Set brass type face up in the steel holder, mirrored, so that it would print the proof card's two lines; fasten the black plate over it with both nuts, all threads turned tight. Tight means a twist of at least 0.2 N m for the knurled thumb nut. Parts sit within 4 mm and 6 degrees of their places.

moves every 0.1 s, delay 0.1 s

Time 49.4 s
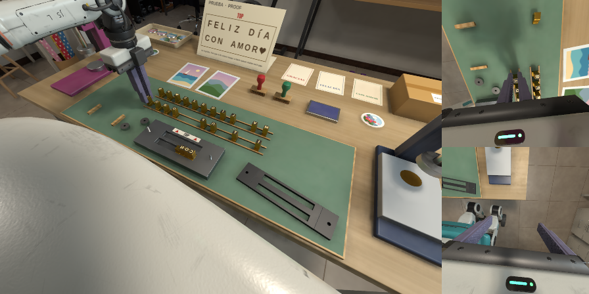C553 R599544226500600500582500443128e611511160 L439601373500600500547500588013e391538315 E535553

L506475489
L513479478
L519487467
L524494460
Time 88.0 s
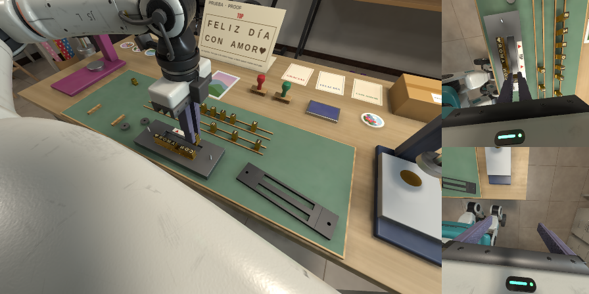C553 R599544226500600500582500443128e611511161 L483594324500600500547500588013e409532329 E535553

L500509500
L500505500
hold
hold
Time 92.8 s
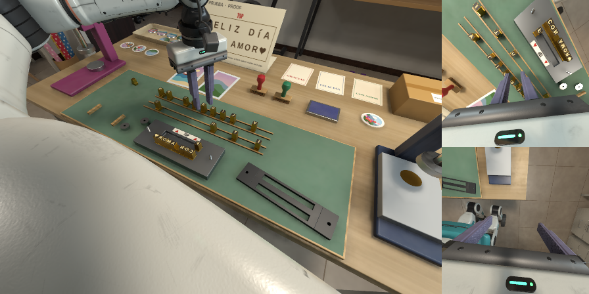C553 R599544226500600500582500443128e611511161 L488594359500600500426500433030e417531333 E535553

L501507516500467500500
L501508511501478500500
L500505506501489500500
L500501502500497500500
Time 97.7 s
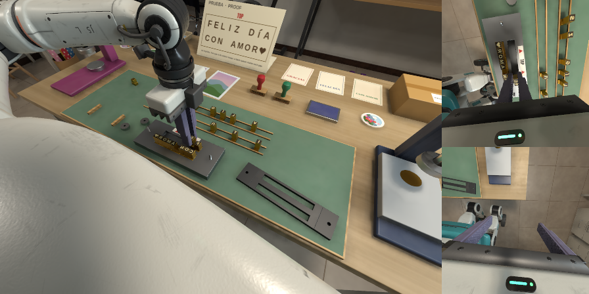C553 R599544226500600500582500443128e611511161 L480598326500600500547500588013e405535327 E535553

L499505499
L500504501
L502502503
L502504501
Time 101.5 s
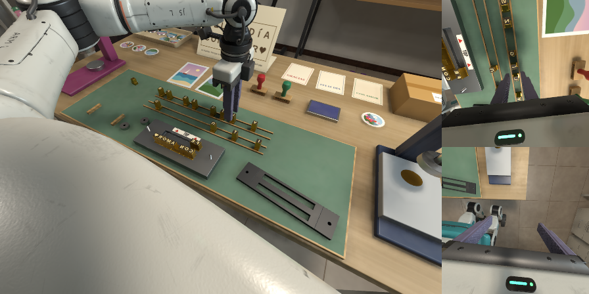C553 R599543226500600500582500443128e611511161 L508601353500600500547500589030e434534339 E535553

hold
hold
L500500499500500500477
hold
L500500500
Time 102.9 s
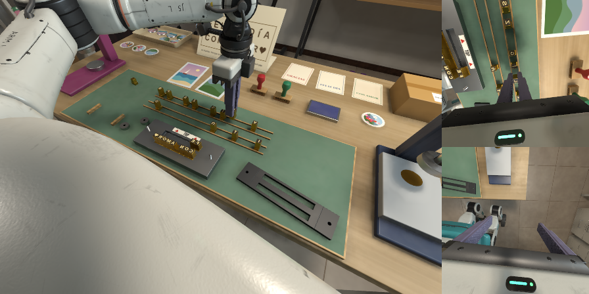C553 R599543226500600500582500443128e611511161 L508597353500600500547500589013e434533339 E535553

L483479486
L473487479
L467494473
L464498471
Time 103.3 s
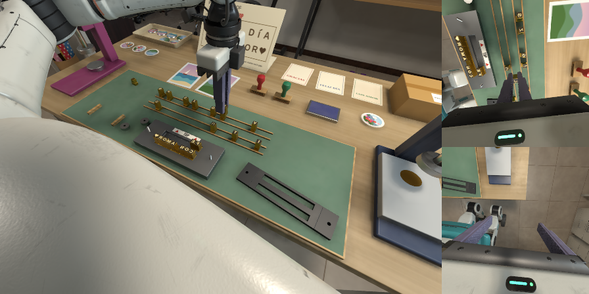C553 R599544226500600500582500443128e611511161 L499590346500600501547499588013e427530337 E535553

L464500470
L465501471
L467502474
L473505479
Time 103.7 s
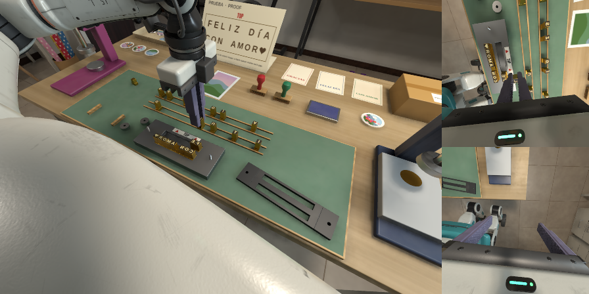C553 R599544226500600500582500443128e611511161 L482590332501600501547499589013e408533329 E535553

L481509484
L490514491
L497516497
L500514500
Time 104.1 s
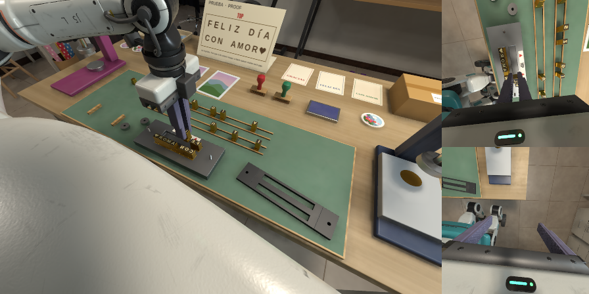C553 R599544226500600500582500443128e611511161 L477594328500600500547500589013e403535325 E535553

L500510500
hold
L500501500
hold
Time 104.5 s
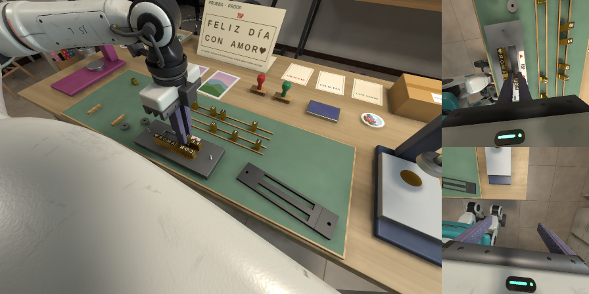C553 R599544226500600500582500443128e611511161 L477598328500600500547500588013e402536325 E535553

hold
L500502500
L500504499
L501504500
L502502503
L502504502
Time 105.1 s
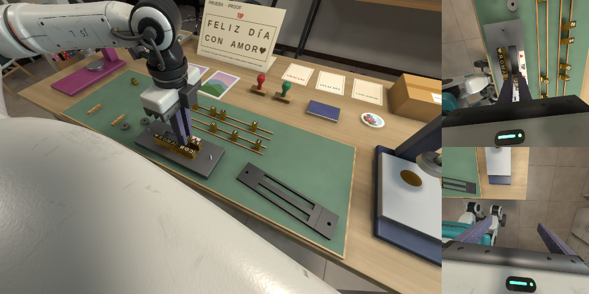C553 R599544226500600500582500443128e611511161 L477599328500600500547500589013e403537326 E535553

L500506499
L501505499
L502503498
hold
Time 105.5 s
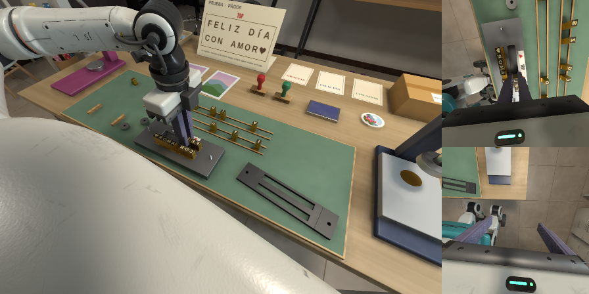C553 R599544226500600500582500443128e611511161 L478601328500600500547500589013e403537326 E535553

L501501499
hold
hold
L501500499500500499510
L501500499500500499506
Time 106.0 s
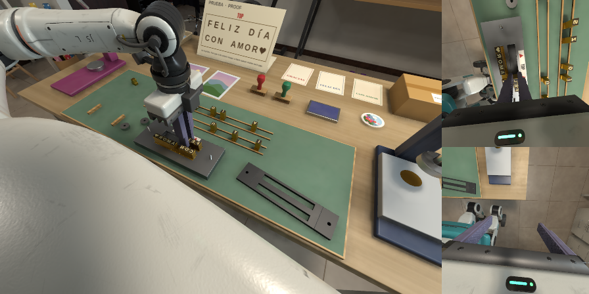C553 R599544226500600500582500443128e611511161 L478601327500600500546500589013e403537326 E535553

hold
L501500499499500500500
hold
hold
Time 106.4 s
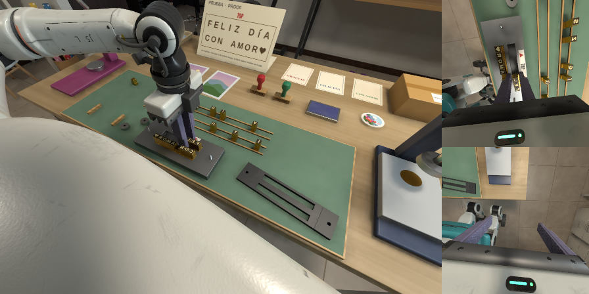C553 R599544226500600500582500443128e611511161 L478601327500600500546500589019e403537326 E535553

L500498500
L500490500e499493499
L502482501500500500511
L513482500
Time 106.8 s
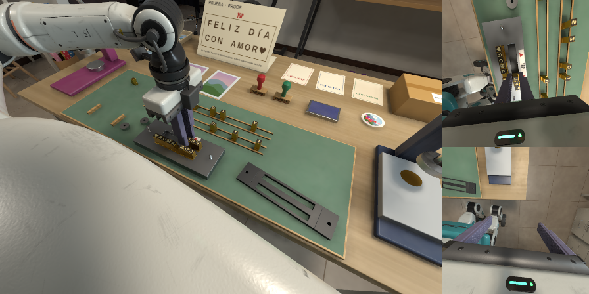C553 R599544226500600500582500443128e611511161 L478598327500600500546500589019e403536326 E535553

L526487500
L538493500
L545498500
L547500500
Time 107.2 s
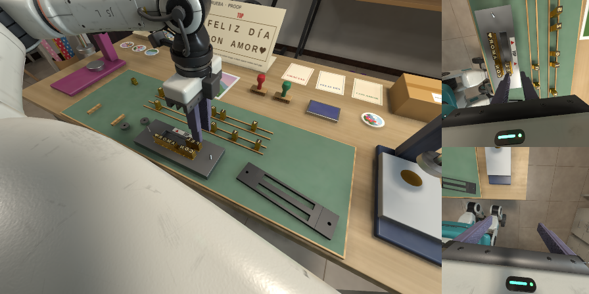C553 R599543226500600500582500443128e611511161 L491593327500600500546500589030e414532332 E535553

L547500500
L547500500
L545500500
L539502500
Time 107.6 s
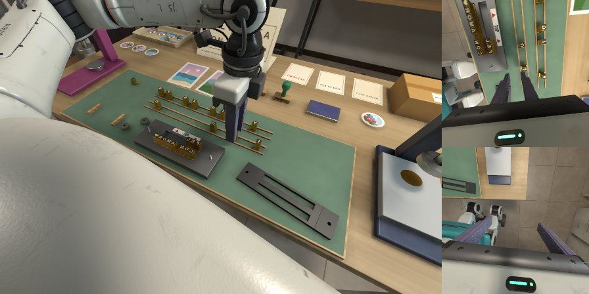C553 R599543226500600500582500443128e611511161 L514593327499600499546501589030e440529340 E535553

L532504501
L521506501
L512508500
L505506500
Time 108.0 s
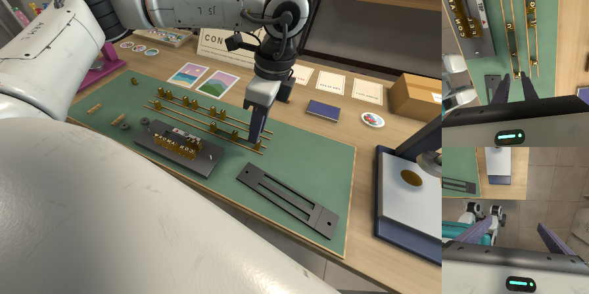C553 R599543226500600500582500443128e611511161 L523595328500600500546501589030e449530340 E535553

hold
hold
hold
L500507500
L500515500e499504501
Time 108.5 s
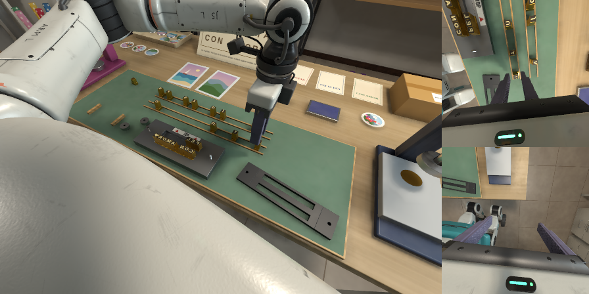C553 R599543226500600500582500443128e611511161 L524597328500600500546500589030e450531340 E535553

L500518500e499505501
L500515501e501503500
L500509500e500503500
hold
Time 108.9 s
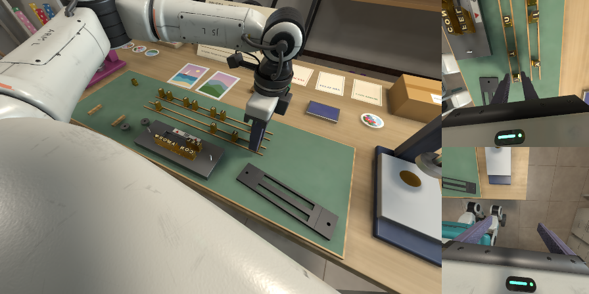C553 R599544226500600500582500443128e611512161 L524604328500600500546500589030e450533340 E535553

L500499500500501500478
hold
L500500500
hold
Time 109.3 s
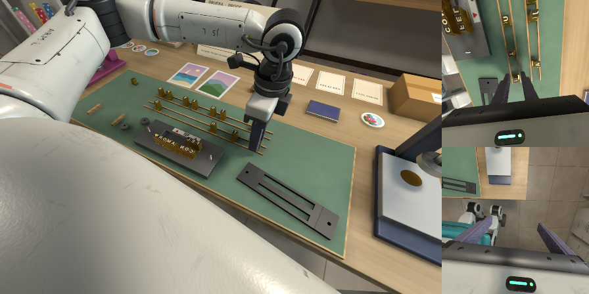C553 R599544226500600500582500443128e611511161 L524604328500600500547500588025e450533340 E535553

hold
hold
L500499500500500500495
L500494500
L500487500
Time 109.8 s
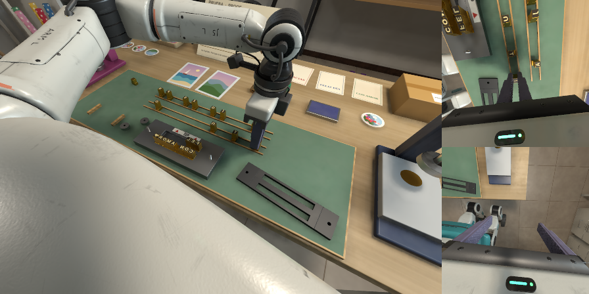C553 R599544226500600500582500443128e611511161 L524603328500600500547500588013e450532340 E535553

L500479500
L498474500
L489475501
L478480501
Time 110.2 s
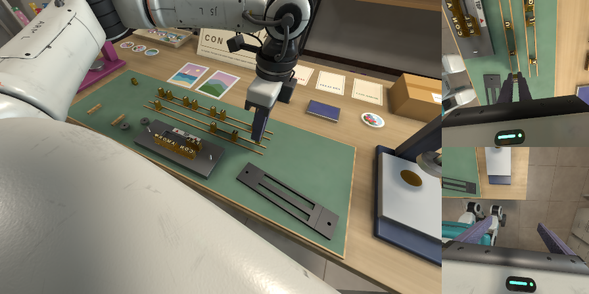C553 R599544226500600500582500443128e611511161 L522593328500600500547500588013e448528340 E535553

L467487501
L458494502
L453498502
L453499501
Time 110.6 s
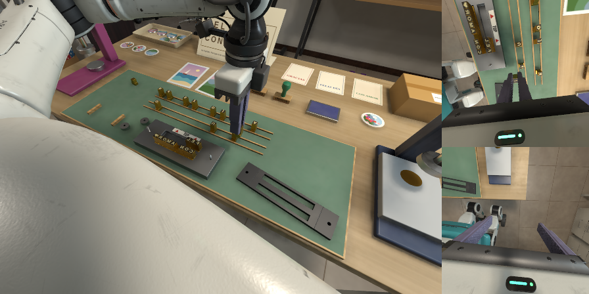C553 R599544226500600500582500443128e611511161 L508589328501600500547499588013e436528339 E535553

L453500501
L453501502
L455501502
L459502501
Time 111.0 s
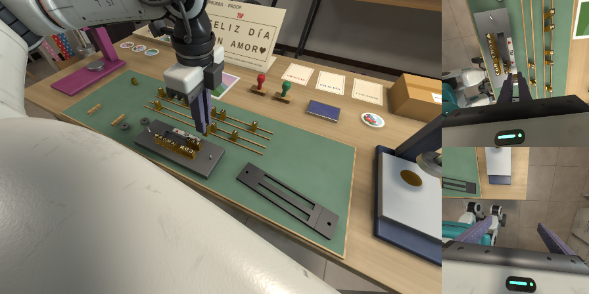C553 R599544226500600500582500443128e611511161 L487589329501600500547500588013e415532332 E535553

L467505501
L476509501
L488513501
L496516500
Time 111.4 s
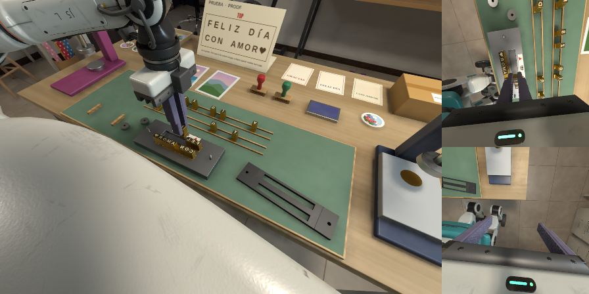C553 R599544226500600500582500443128e611511161 L474593329500600500547500588013e400536323 E535553

L500514500
L501509500
L500504500
L500501500
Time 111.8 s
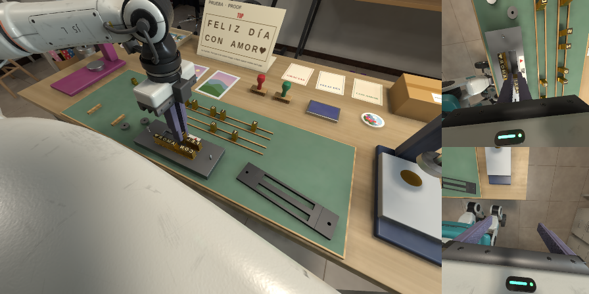C553 R599544226500600500582500443128e611511161 L474597329500600500547500588013e400537323 E535553

hold
hold
L500503499
L500505498
L500504500
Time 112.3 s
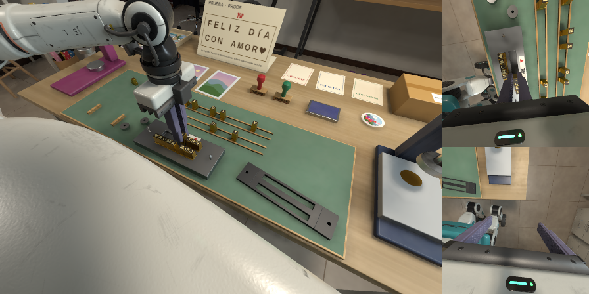C553 R599544226500600500582500443128e611511161 L474598329500600500547500588013e400537323 E535553

L501502502
L501504502e501497500
L501507500
L502504498
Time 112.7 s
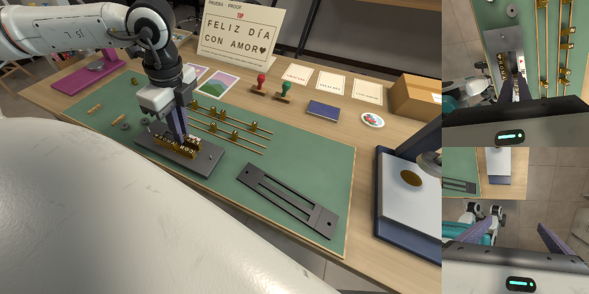C553 R599544226500600500582500443128e611511161 L474600329500600500547500588013e400537323 E535553

L502503498
L501502499
hold
hold
L501500499500499500510
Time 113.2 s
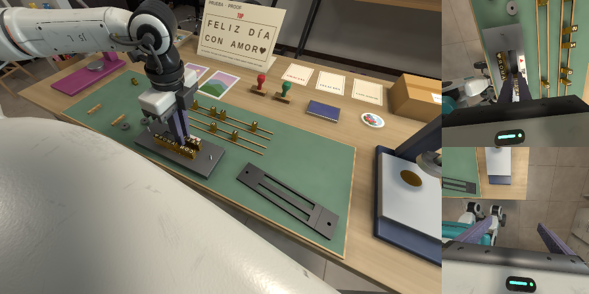C553 R599544226500600500582500443128e611511161 L475601329500600500547500588013e400537324 E535553

L501500499500499500506
hold
hold
hold
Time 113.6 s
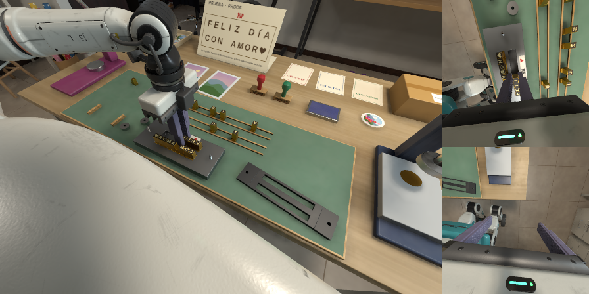C553 R599544226500600500582500443128e611511161 L475601329500600500546500589023e400537324 E535553

hold
L499495500
L499485500
L501481509500500500511
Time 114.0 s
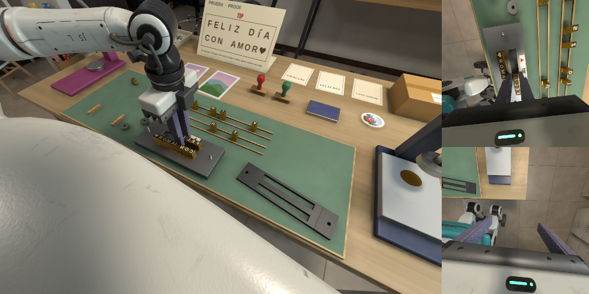C553 R599544226500600500582500443128e611511161 L475601329500600500546500589019e400537324 E535553

L502484523
L502490536
L503496546
L503500551
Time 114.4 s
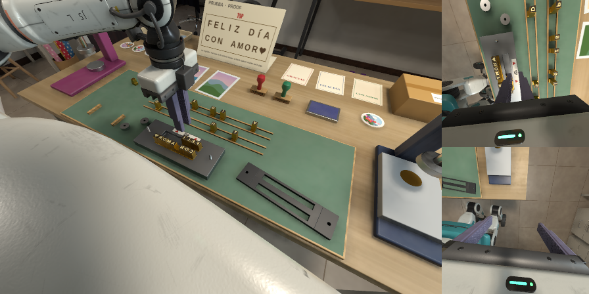C553 R598544226500600500582500443128e611511161 L476593340500600500546500589030e403535326 E535553

L503501551
L503501548
L503502542e514496508
L502505532
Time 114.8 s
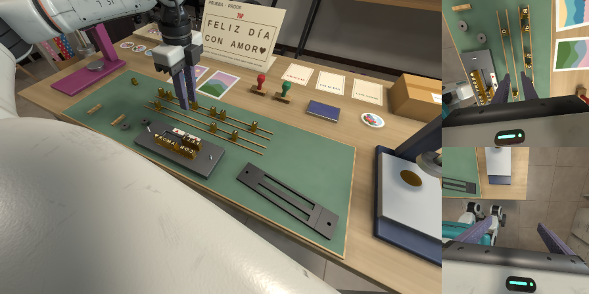C553 R599544226500600500582500443128e611511161 L477594362500600499546501589030e410534330 E535553

L501507521
L501508511
hold
hold
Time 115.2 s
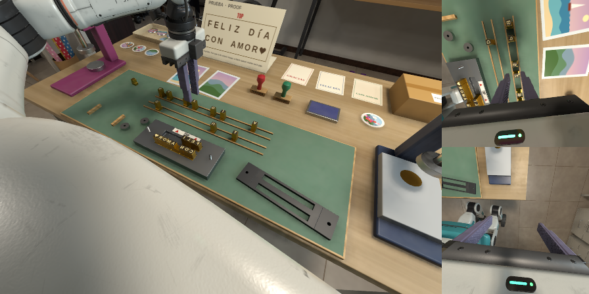C553 R599544226500600500582500443128e611511161 L477596369500600499546501589030e413535332 E535553

hold
L500508500
L500515501
L499517501
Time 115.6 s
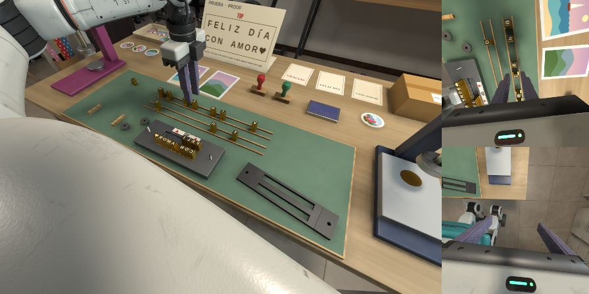C553 R599544226500600500582500443128e611511161 L477599369500600500546500589030e413536332 E535553

L499514500
L499509500
L500503500
hold
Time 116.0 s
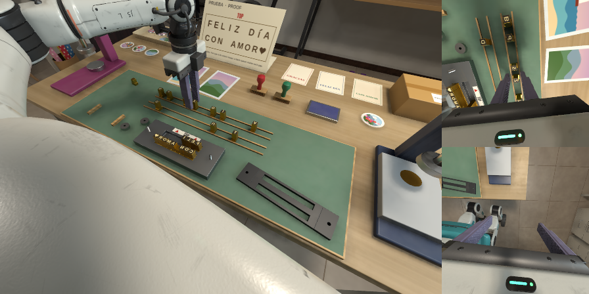C553 R599544226500600500582500443128e611511161 L477604370500600500546500589030e412537332 E535553

L500500500500500499477
hold
hold
hold
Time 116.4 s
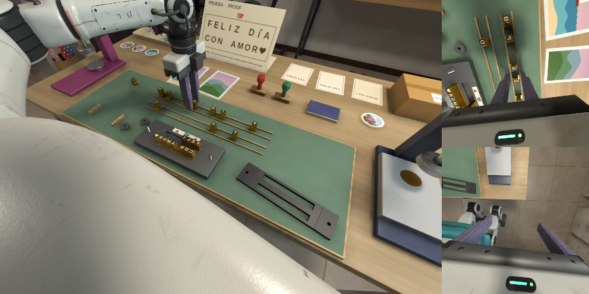C553 R598544226500600500582500443128e611511161 L477604370501600500546500589022e412537331 E535553

hold
hold
L500498500
L500493500
L501486500
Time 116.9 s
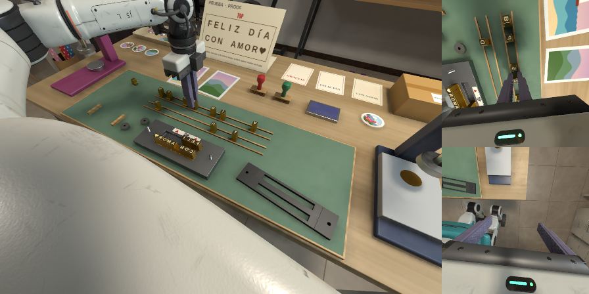C553 R599544226500600500582500443128e611511161 L477604370500600500546500589013e412537331 E535553

L501479500
L500475498
L498476490
L496479480
